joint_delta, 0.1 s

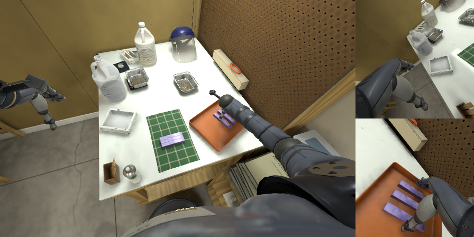R joints 24 37 -32 74 6 -77 88, 548 -443 903, 0 0 -100, 41 -91 1, 96, tips 15 -17 121, 21 111 121, 4 111 122, -12 112 118, -28 109 99. L joints 41 54 -22 126 52 -98 41, 492 281 1238, 0 0 -100, -100 0 0, 96, tips 15 12 123, 21 -106 124, 4 -106 125, -12 -107 122, -28 -104 102. Torso joints 900. Base. Head -15 55. Camera 120 -19 1600, 55 -15 -82, -26 -97 0

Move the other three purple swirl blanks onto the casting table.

R500496500488501509499500t500499500i500500500m500500500r500500500l500500501 B500500500
